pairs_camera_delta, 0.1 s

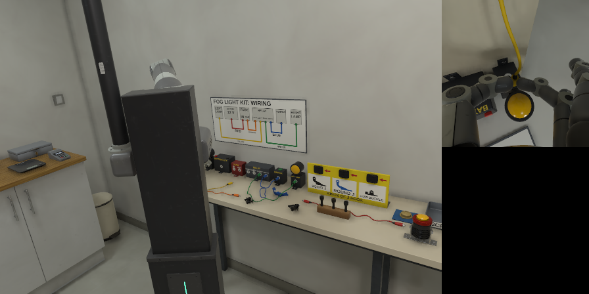R -112 88 1885, 16 49 86, -77 -49 42, 4, tips 0 -16 158, 30 95 177, 0 12 161, -30 95 176. Base. Camera 733, -10 -94 -31

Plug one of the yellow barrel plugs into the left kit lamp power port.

position x=+2 y=+4 z=+4 rotation rx=+0.5 ry=+0.3 rz=+0.2 grip=-4 thumb thumb_x=+0 thumb_y=+16 thumb_z=-12 index index_x=+0 index_y=-1 index_z=+0 middle middle_x=+0 middle_y=-25 middle_z=-16 | base forward=+0 left=+0 turn_left=+0.0
